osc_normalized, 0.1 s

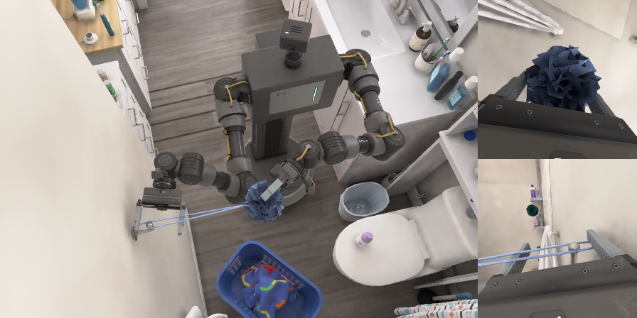R 573 -564 1504, 96 -23 16, -26 -95 19, 110. L 559 -253 1487, 53 -85 1, 11 8 99, 104. Camera 855 -358 2559, -38 6 -92, 23 97 -4

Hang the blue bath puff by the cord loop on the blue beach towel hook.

[0.013, -0.004, -0.012, -0.011, 0.064, 0.019, -1.00, 0.000, -0.012, -0.004, 0.017, 0.008, 0.002, -0.72]
